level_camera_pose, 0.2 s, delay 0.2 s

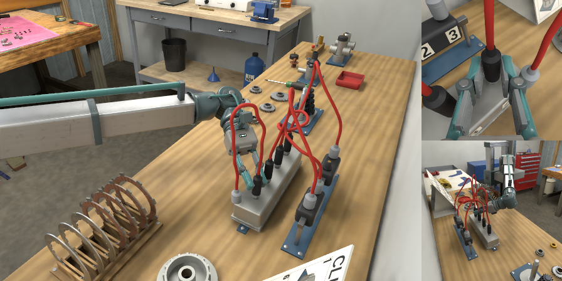R 106 486 525, 27 42 -87, -95 0 -30, 20. Base. Camera 1438, 0 58 82, 100 0 0
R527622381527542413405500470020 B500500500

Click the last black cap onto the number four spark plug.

R526622381527542413405500470035
